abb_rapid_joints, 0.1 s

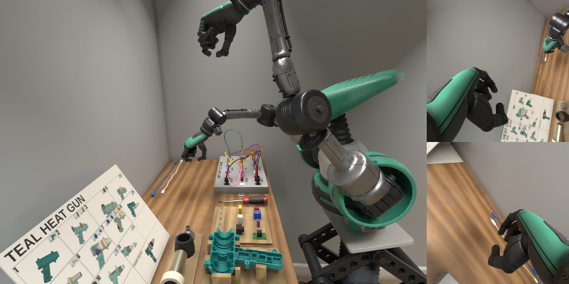R joints 130 48 -102 98 82 -69 33, 603 -177 158, 5 -15 -99, 96 28 0, 12, tips 17 28 107, 17 66 108, 6 44 74, -10 40 66, -21 39 59. L joints 145 9 -35 44 58 -115 -17, 479 134 569, 35 20 -92, -72 68 -13, 13, tips 17 -27 107, 17 -66 107, 6 -44 75, -10 -40 66, -21 -39 59. Torso joints 181. Base. Camera 412 848 536, 10 -96 -27, -99 -9 -5
T_ROB_R: MoveAbsJ [129.5,47.8,-102.2,97.9,81.7,-69.3,33.3], vmax, fine, tool0;
T_ROB_R: g_MoveTo 12.0;
T_ROB_R: Set_thumb [17.4,27.7,106.9];
T_ROB_R: Set_index [17.3,65.9,108.0];
T_ROB_R: Set_middle [6.3,43.5,74.5];
T_ROB_R: Set_ring [-9.8,40.0,66.0];
T_ROB_R: Set_little [-21.1,38.9,59.4];
T_ROB_L: MoveAbsJ [145.1,9.3,-34.8,43.9,57.7,-115.5,-17.2], vmax, fine, tool0;
T_ROB_L: g_MoveTo 12.7;
T_ROB_L: Set_thumb [17.4,-27.3,106.7];
T_ROB_L: Set_index [17.3,-66.4,107.4];
T_ROB_L: Set_middle [6.4,-43.5,74.5];
T_ROB_L: Set_ring [-9.8,-40.0,66.1];
T_ROB_L: Set_little [-21.3,-38.9,59.4];
Set_torso [181.2];
Set_base [0.0,0.0,0.0];

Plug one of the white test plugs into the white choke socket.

T_ROB_R: MoveAbsJ [126.0,46.8,-100.5,91.1,85.2,-66.4,34.7], vmax, fine, tool0;
T_ROB_R: g_MoveTo 12.2;
T_ROB_R: Set_index [16.7,66.0,107.8];
T_ROB_R: Set_middle [6.3,43.4,74.2];
T_ROB_R: Set_ring [-9.8,40.4,66.5];
T_ROB_R: Set_little [-20.8,38.9,59.4];
T_ROB_L: g_MoveTo 12.5;
T_ROB_L: Set_thumb [17.4,-26.9,106.8];
T_ROB_L: Set_index [17.3,-66.8,107.4];
T_ROB_L: Set_middle [5.6,-43.3,74.8];
T_ROB_L: Set_ring [-9.8,-40.1,65.7];
T_ROB_L: Set_little [-20.9,-39.1,59.1];
